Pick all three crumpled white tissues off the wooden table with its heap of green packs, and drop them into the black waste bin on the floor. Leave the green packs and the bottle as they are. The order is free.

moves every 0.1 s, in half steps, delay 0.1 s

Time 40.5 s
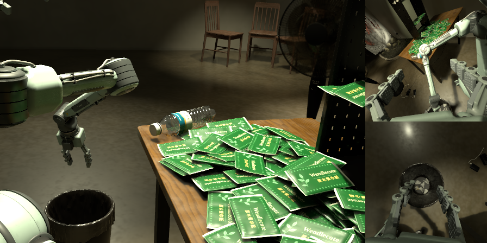C520 R418669571506591541599500485060e466568496 L401527525580544459446524420116e307573557

hold
hold
hold
hold
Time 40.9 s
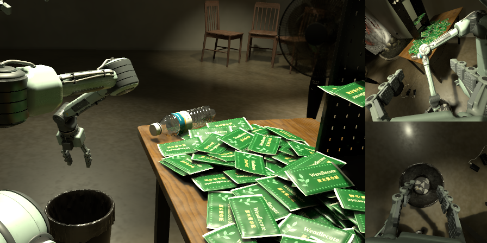C520 R418669571506591541599500485060e466568496 L401527525580544459446524420116e307573557

hold
hold
R498482490500500500540
R497464480500500500540
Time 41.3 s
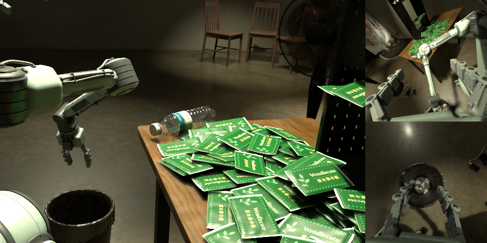C520 R418668570506591541599500485060e466567495 L401527525580544459446524420116e307573557

R497450471500500500540
R493442465500500500540e520452488 Le500502500
R493432462500502500540e521446486
R493428458498500499540e520446483
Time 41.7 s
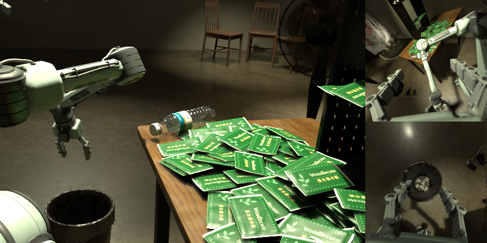C520 R417655563506591542599500485089e471557493 L401527525580543459446524420116e307573557

R495432461498500499500e518450482
R495442466e513456484
R496450473
R496464478
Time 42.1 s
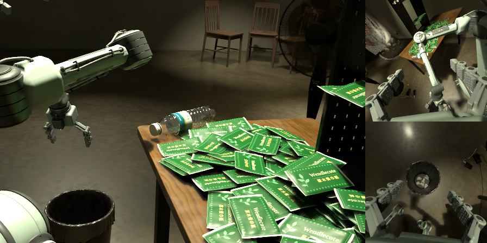C520 R416642555507591542599500485116e475547489 L400527525580543459446525420116e308573557

R498480490
hold
hold
hold
